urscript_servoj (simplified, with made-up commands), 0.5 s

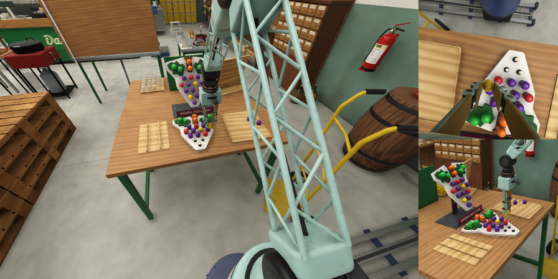R joints 0 46 95 -1 39 0, 862 -10 934, 1 -1 -100, 0 100 -1, 33. Torso joints 158. Camera 60 191 1591, 69 -17 -70, -23 -97 0
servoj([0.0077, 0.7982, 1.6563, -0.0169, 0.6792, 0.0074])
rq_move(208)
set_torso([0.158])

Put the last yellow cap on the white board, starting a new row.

servoj([-0.1156, 0.7661, 1.7544, -0.0003, 0.6225, 0.1165])
rq_move(255)
